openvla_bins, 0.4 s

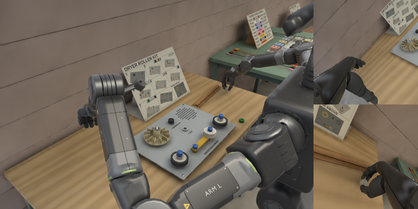R 432 -103 1559, 0 85 53, -55 -44 71, 15, tips 14 30 124, 24 60 126, 6 62 125, -10 40 60, -21 40 54. L -162 82 763, 1 85 52, 58 42 -70, 96, tips 15 12 123, 21 -106 124, 4 -106 125, -13 -107 122, -28 -104 102. Base. Camera 774, -1 -85 -52

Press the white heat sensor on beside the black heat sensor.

83 152 72 129 113 118 1 129 132 126 128 127 128 128 127 127 128 129 126 127 129 126 128 128 128 128 128 128 255 128 128 128 128 128 128 128 128 128 128 128 128 128 128 128 128 128 128
